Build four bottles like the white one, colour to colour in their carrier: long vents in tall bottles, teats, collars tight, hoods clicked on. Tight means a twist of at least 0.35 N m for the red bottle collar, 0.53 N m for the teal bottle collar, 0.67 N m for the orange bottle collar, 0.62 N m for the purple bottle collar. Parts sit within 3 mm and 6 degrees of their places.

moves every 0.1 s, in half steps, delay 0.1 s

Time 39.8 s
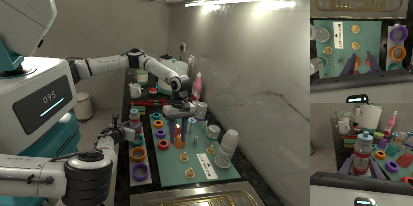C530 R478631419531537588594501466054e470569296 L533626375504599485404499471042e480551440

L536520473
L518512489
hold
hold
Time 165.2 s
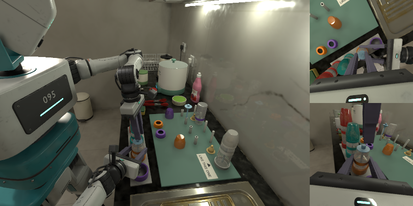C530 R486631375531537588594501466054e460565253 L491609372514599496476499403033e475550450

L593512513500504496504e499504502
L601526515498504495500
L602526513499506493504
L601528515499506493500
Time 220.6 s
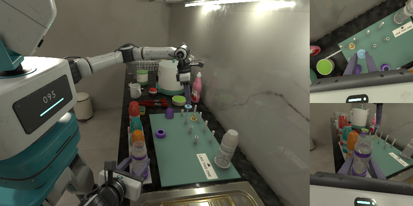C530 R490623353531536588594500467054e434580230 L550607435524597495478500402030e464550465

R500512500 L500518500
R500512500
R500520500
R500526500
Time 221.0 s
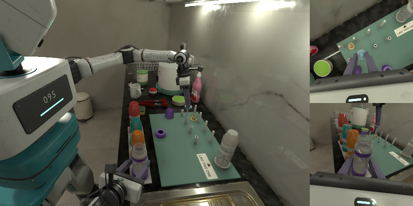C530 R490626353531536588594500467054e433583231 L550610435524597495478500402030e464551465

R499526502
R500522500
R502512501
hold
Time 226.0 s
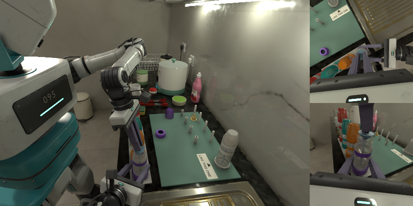C530 R490631353531536588594500466054e432588232 L489606350524597495478500402012e481536429

hold
hold
L500500500
L500498500
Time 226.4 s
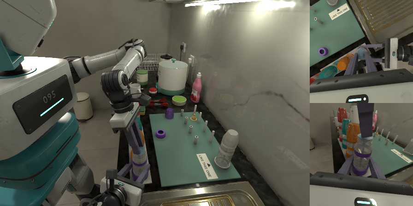C530 R490631353531536588594500466054e432588232 L489607350524597495478500402026e481536429

L502484501
L503464503500498500500
L509440513500494500500
L521428527500490500504
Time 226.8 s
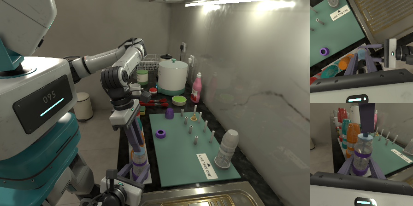C530 R490631353531536588594500466054e432588232 L489602351524597495480500402026e479533430

L542454554501490498500e479482547
L560490577501490498507
L566506587500490500500
L568508588500490500510
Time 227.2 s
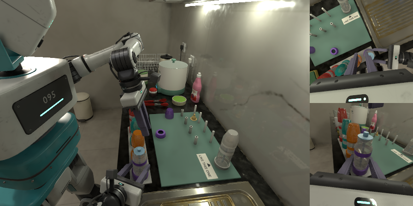C530 R490631353531536588594500466054e432588232 L500594364525597496487500401033e475533443

L568508588501490498500
L568506588501488498504
L568506588501488498500
L568508588501490498500e476512539
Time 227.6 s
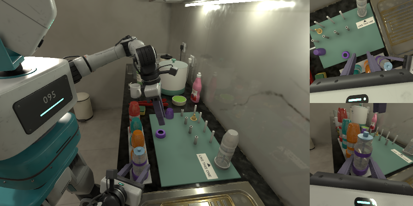C530 R490631353531536588594500466054e432588232 L515595383526597498495499400040e469538455

L568508588501490498500
L568506588501490498500
L566506587501490498500
L566506587502490496503
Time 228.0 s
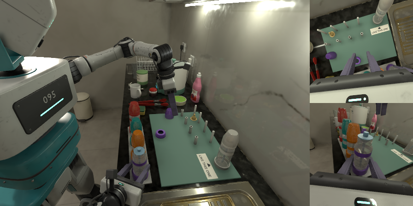C530 R490631353531536588594500466054e432588232 L530597403526596500503500400040e466541461

L568506588502490496500
L568506588501490498500
L566508587501488498500
L567510585501488498500
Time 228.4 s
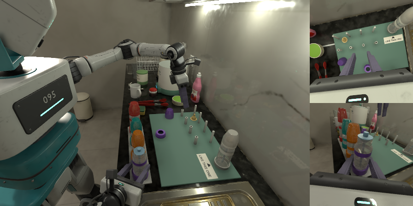C530 R490631353531536588594500466054e432588232 L545598422527596503511500401043e465544462

L568520583501488498500
L563534579502488496500e516512483
L556554571502488496500e517516481
L546574558502486496500
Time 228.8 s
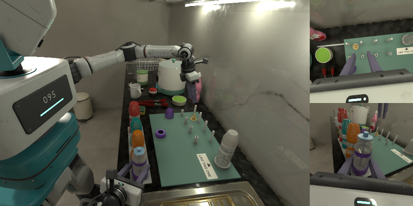C530 R490631353531536588594500466054e432588232 L559604440527596505520500402043e469547458

L533590539502486496500
L521594522501490498500
L509576509501492498500
L504550502
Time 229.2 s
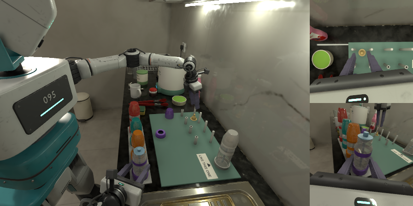C530 R490631353531536588594500466054e432588232 L565623448527596508528500404043e472555455

L500524500501498498500
hold
hold
hold
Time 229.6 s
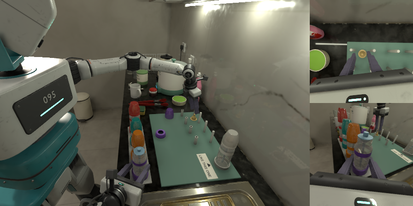C530 R490631353531536588594500466054e432588232 L565628448528595509530500405043e472556455

L501514498
L502528496
L502540496
L501546498
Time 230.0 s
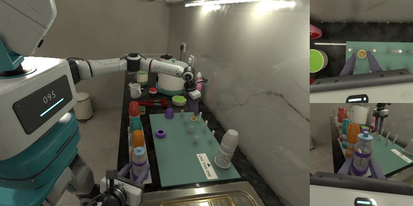C530 R490631353531536588594500466054e432588232 L565633448528595509530500405043e473559455

L500544500
L500532500
L502518501
hold
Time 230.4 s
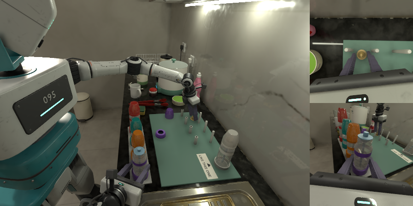C530 R490631353531536588594500466054e432588232 L565640448528595509530500405043e473562454

hold
L501498498500500500476
hold
L500500500
hold
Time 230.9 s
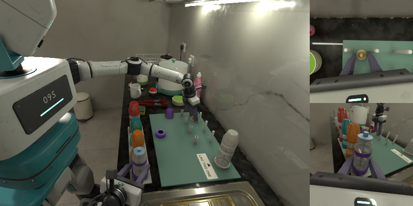C530 R490631353531536588594500466054e432588232 L565640448528595509530500405037e473562453

hold
hold
L500498500
L500484500
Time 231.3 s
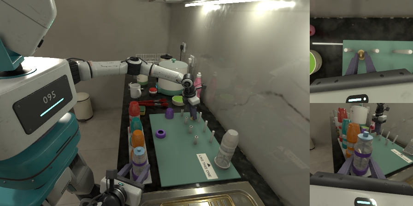C530 R490631353531536588594500466054e432588232 L565640448528595509530500405022e473562454

L499464497
L489440486500502500500
L477426468500504500500
L458440446500504500500
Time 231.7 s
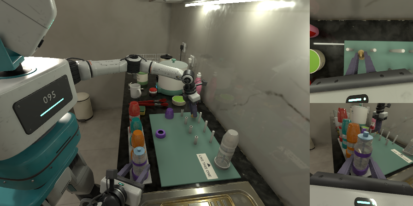C530 R490631353531536588594500467054e432588232 L564630445529595509529500404021e471556457

L441464425499504502500
L435476416499504502500
L436476414499504502500e488480512
L435476416499504502500e493478506
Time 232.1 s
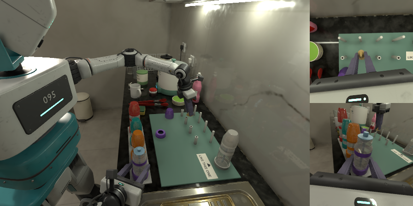C530 R490631353531536588594500466054e432588232 L551622429529595508526500403021e467551462

L434476413499504502500
L434476413499504502500
L434476413499504502500
L436476414499504502500
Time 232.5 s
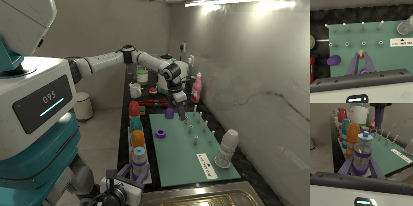C530 R490631353531536588594500466054e432588232 L536616411529595507523500403021e467548462

L436476414499504502500
L436476414499504502500e522478466
L434476413499504502500e522472462
L433476415499504502500
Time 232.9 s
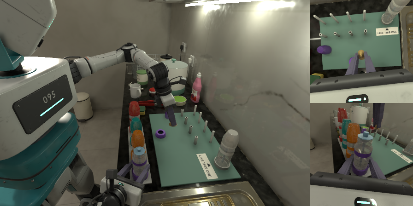C530 R490631353531536588594500466054e432588232 L522610392529595506520500402021e471543455

L435476416499504502500
L437476417499504502500
L436476414499504502500
L436476414500504500500
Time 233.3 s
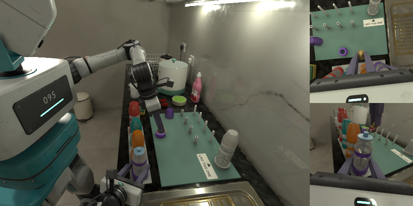C530 R490631353531536588594500466054e432588232 L507605373529595505517500402021e477538442

L435474416500504500500
L437476417499504502500
L442482424499504502500e510472423
L463502450
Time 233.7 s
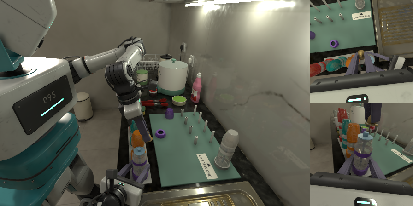C530 R490631353531536588594500466054e432588232 L493600355529595505514500401021e480532425

L485522480500502500500
L497522497
L500508500497502501500
hold
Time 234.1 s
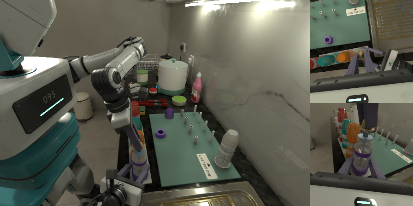C530 R490631353531536588594500467054e432588232 L489602350529595504513501401021e481533422

hold
L500508500
L500516500501500498500
L502518501
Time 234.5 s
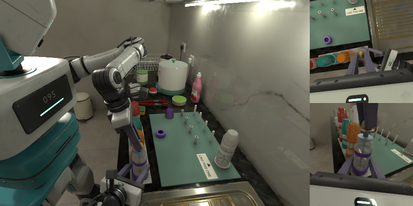C530 R490631353531536588594500466054e432588232 L489604351529596504513500401021e481534422

L500518500500500500517
L500512500
hold
hold
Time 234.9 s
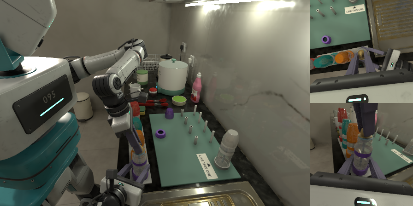C530 R490631353531536588594500467054e432588232 L489607350530595504513500401021e482535422

hold
hold
L502496501
L502484501
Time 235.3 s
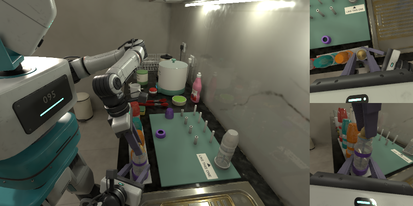C530 R490631353531536588594500467054e432588232 L489606350530595504513500401038e482535422

L500468500
L500442500499498502500
L500426504500496504508
L509446528499496508500
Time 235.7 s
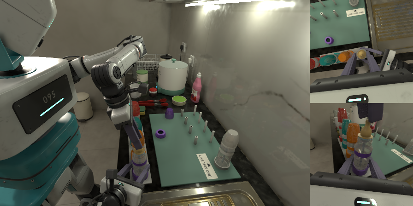C530 R490631353531536588594500467054e432588232 L489595351528596504514500401038e480530423

L519480555498494510518
L528518574497494512500
L532544580500494511521
L534554581500494511500
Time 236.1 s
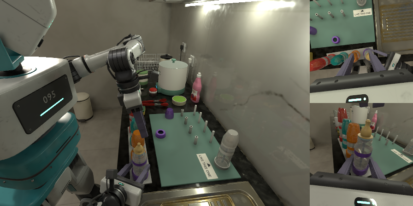C530 R490631353531536588594500467054e431588232 L495596365520598503518499402065e477535438

L532554580498494510505
L530554584499494508500
L531552582499494508500
L531554582499494508500e468530556
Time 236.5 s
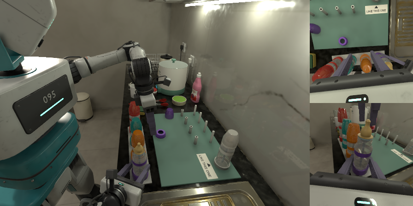C530 R490631353531536588594500467054e431588232 L502608383513599502523499403070e472544454

L531554582500496509500e470528548
L533552583500496509500e470526543
L532554580498494510500
L528560570498494510500
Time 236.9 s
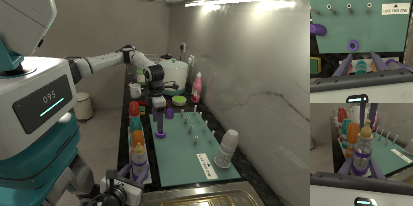C530 R490631353531536588594500467054e432588232 L509620401505600501526500404070e465551464

L521566556499494508500
L511556534499496506500
L505538513
L501520503500498500500
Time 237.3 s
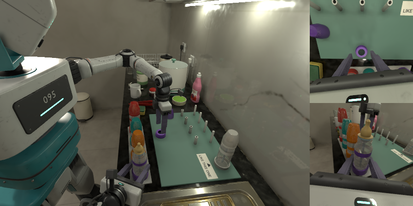C530 R490631353531536588594500467054e432588232 L512632409500600500529500404070e464556466

hold
hold
hold
L501508498
L501518498
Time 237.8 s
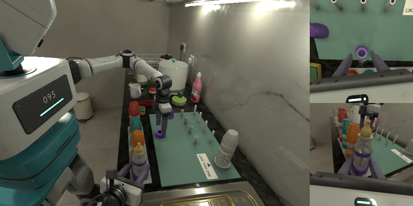C530 R490631353531536588594500467054e432588232 L512633409500600500530500405070e464556466

L501530498
L501536498
L501532498
L500522500
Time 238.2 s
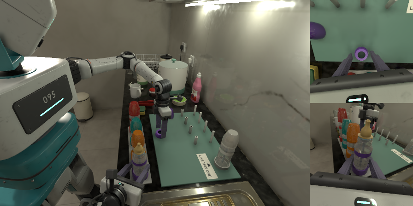C530 R490631353531536588594500467054e432588232 L512640409500600500530500405070e464559465

L502510501
hold
hold
L500500500500500500476
hold
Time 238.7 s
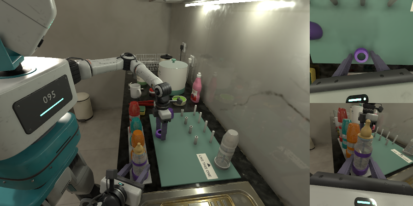C530 R490631353531536588594500467054e432588232 L512642409500600500530500405070e464559465

hold
hold
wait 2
L500498500
L500484500500498500500
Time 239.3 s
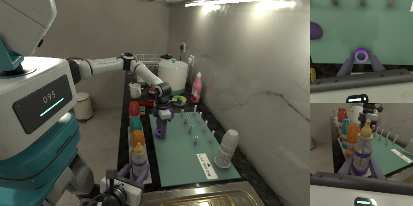C530 R490631353531536588594500467054e432588232 L512642409500600500530500405055e464559465

L500464500500496500500
L500436500500492500500
L501412498499488502500e497460501
L496400489499484502500
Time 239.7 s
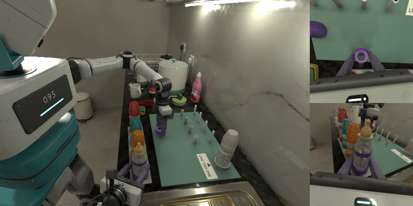C530 R490631353531536588594500467054e432588232 L512631409500600500534500406055e463554466

L491400476502482501500
L481416450502482501500
L473432429499482502500
L468448415499484502500
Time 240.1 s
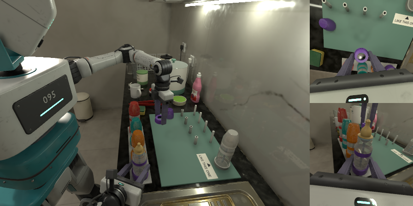C530 R490631353531536588594500466054e432588232 L509611401500600500547500412055e467546461

L467458408500484500500
L466464406500484500500
L466464406500484500500
L465464407499484502500e528464434
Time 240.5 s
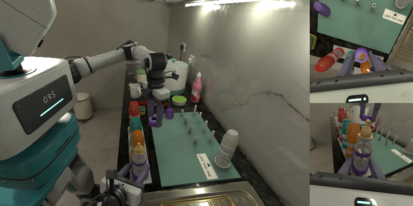C530 R490631353531536588594500466054e432588232 L501601381500600501557500418055e474540448

L465464407497484501500
L465462407498484499500
L465468407500486500500
L471494423499484502500
